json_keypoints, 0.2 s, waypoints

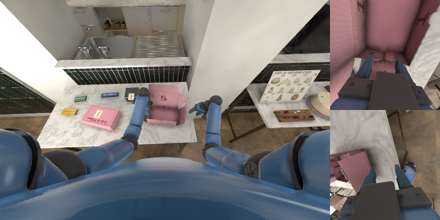R 514 -233 86, 11 40 -91, -10 -91 -41, 55. L 538 135 87, 1 0 -100, -99 11 -1, 63. Base. Head 0 60. Camera 95 -1 866, 50 0 -87, 0 -100 0
{"right": {"points": [500.3, -280.4, 195.7, 517.9, -198.4, 101.9, 510.1, -266.9, 71.0]}, "left": {"points": [537.1, 134.7, 207.1, 496.9, 139.7, 86.7, 579.4, 130.5, 87.4]}, "base": [0.0, 0.0, 0.000], "head": [0.001, 1.052]}

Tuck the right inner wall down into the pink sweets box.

{"right": {"points": [500.9, -279.3, 189.8, 518.6, -197.9, 95.5, 511.1, -266.5, 65.0]}, "left": {"points": [534.6, 136.0, 198.3, 493.8, 140.9, 78.1, 576.8, 131.7, 78.5]}, "base": [0.0, -0.1, 0.000], "head": [-0.002, 1.051]}
